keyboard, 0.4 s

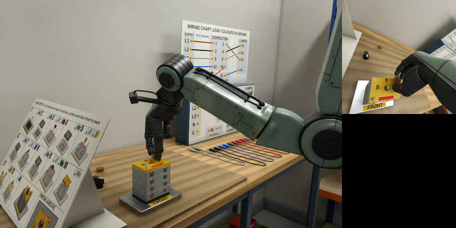R -38 257 767, 1 100 0, -25 0 97, 24, tips 19 34 149, 31 77 150, 8 77 149, -13 50 72. Base. Camera 399, 0 19 98, 100 -2 0

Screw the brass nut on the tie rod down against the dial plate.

> d1 w1 q29 z2 thumb 0 -1 0 middle 0 1 1 ring 0 -1 4
